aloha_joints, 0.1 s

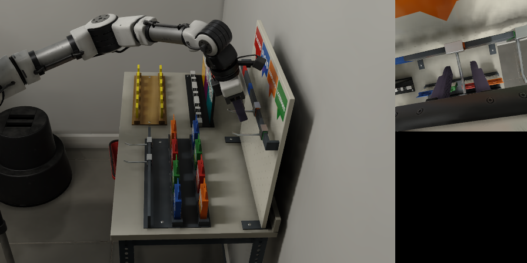R joints -29 105 78 72 -84 -89 -44, 912 -86 279, 39 0 -92, 0 -100 0, 34. Torso joints 664. Base. Camera 677 -1064 971, 10 79 -61, 99 -8 6
[-0.507, 1.824, 1.354, 1.257, -1.467, -1.560, -0.768, 0.31, 0.664, 0.000, 0.000, 0.000]

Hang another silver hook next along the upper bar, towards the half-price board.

[-0.606, 1.837, 1.323, 1.464, -1.467, -1.561, -0.881, 0.31, 0.662, 0.000, 0.000, 0.000]
